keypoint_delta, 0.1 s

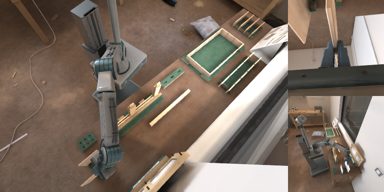R -179 822 -53, -39 86 -34, 66 0 -75, 6. Base. Camera 1041, 5 92 39, 100 -5 0

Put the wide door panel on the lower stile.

R508493513504500496497500504 B500500500
